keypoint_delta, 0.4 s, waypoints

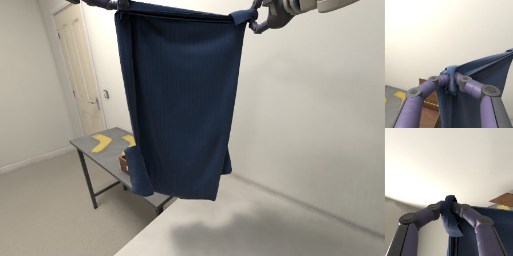R 164 -131 520, -22 -5 97, -2 100 5, 0, tips 0 -11 144, 0 6 142. L -164 -129 436, 34 8 94, 94 -3 -33, 0, tips 0 13 144, 0 -4 142. Base. Head 0 21. Camera 614, 0 36 93, 100 0 0

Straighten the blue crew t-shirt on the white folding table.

R513532553519481501519480504t500527484i500467478 L537520505496503502495503501t500473485i500531478 B500500500
